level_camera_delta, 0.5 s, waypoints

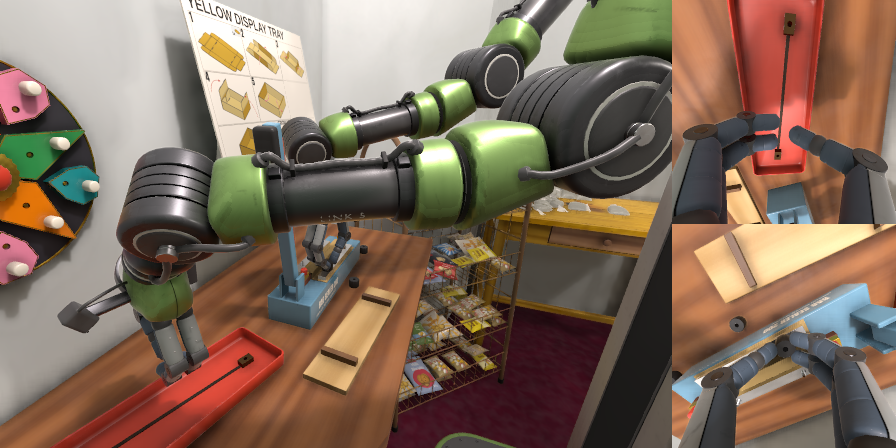R -9 297 595, -4 100 -4, -68 -5 -73, 14, tips 0 -16 145, 12 15 146, -12 15 146. L -196 304 317, -5 100 4, -75 -7 65, 9, tips 0 14 129, 12 -13 131, -12 -13 131. Base. Camera 382, 1 35 94, 100 -2 0

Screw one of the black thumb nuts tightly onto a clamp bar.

R499500498500637499486t500512496i500495498m500493497 L500500500500500500501t500501500i500500499m500501499 B500500500
